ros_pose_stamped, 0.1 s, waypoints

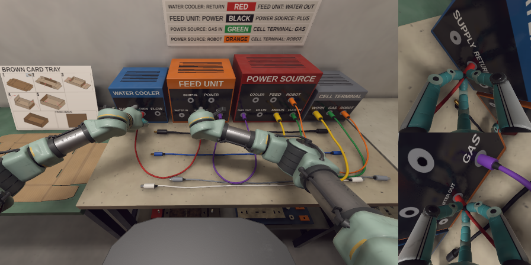R 662 -7 55, 81 1 -58, -58 0 -81, 8, tips 0 -13 145, 8 8 145, -8 8 146. L 659 257 65, 81 0 -59, 59 0 81, 8, tips 0 12 144, 8 -7 145, -9 -8 145. Base. Head 0 45. Camera 99 1 529, 71 0 -70, 0 -100 0
right_pose: {position: {x: 0.6616, y: -0.0071, z: 0.0547}, orientation: {x: -0.632, y: 0.626, z: -0.321, w: 0.327}}
right_gripper: {position: 0.0075}
right_thumb: {thumb_x: 0.0000, thumb_y: -0.0126, thumb_z: 0.1448}
right_index: {index_x: 0.0084, index_y: 0.0080, index_z: 0.1454}
right_middle: {middle_x: -0.0078, middle_y: 0.0078, middle_z: 0.1458}
left_pose: {position: {x: 0.6591, y: 0.2574, z: 0.0646}, orientation: {x: 0.630, y: 0.630, z: 0.322, w: 0.320}}
left_gripper: {position: 0.0076}
left_thumb: {thumb_x: 0.0000, thumb_y: 0.0124, thumb_z: 0.1438}
left_index: {index_x: 0.0078, index_y: -0.0074, index_z: 0.1447}
left_middle: {middle_x: -0.0088, middle_y: -0.0084, middle_z: 0.1451}
base: {forward: 0.0000, left: 0.0000, turn_left: 0.000}
head: {pan: -0.001, tilt: 0.780}

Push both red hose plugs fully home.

right_pose: {position: {x: 0.6728, y: -0.0093, z: 0.0558}, orientation: {x: -0.631, y: 0.624, z: -0.322, w: 0.329}}
right_gripper: {position: 0.0000}
right_thumb: {thumb_x: 0.0000, thumb_y: -0.0004, thumb_z: 0.1382}
right_index: {index_x: -0.0100, index_y: -0.0054, index_z: 0.1328}
right_middle: {middle_x: 0.0112, middle_y: -0.0066, middle_z: 0.1322}
left_pose: {position: {x: 0.6703, y: 0.2584, z: 0.0665}, orientation: {x: 0.628, y: 0.630, z: 0.324, w: 0.321}}
left_gripper: {position: 0.0000}
left_thumb: {thumb_x: 0.0000, thumb_y: 0.0031, thumb_z: 0.1392}
left_index: {index_x: -0.0086, index_y: 0.0049, index_z: 0.1337}
left_middle: {middle_x: 0.0088, middle_y: 0.0049, middle_z: 0.1336}
base: {forward: 0.0005, left: 0.0010, turn_left: 0.000}
head: {pan: -0.001, tilt: 0.775}
